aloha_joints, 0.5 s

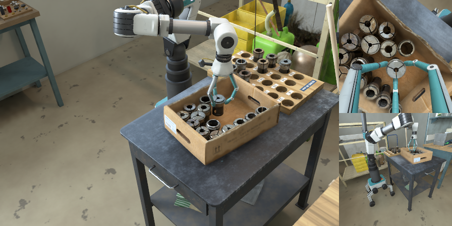R joints 133 54 -121 110 109 -85 -42, 568 -303 890, -8 -3 -100, -4 100 -2, 49, tips 0 -31 199, 28 18 199, -25 14 199. Torso joints 224. Base. Camera 1325 -1201 1771, -60 50 -62, 68 73 -8
[2.322, 0.938, -2.119, 1.927, 1.907, -1.481, -0.742, 0.28, 0.000, -0.031, 0.199, 0.028, 0.018, 0.199, -0.025, 0.014, 0.199, 0.224, 0.000, 0.000, 0.000]

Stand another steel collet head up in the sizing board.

[2.433, 0.786, -2.042, 1.801, 2.097, -1.582, -0.509, 0.20, 0.000, -0.012, 0.194, 0.003, 0.001, 0.191, -0.001, 0.001, 0.191, 0.224, 0.000, 0.000, 0.000]
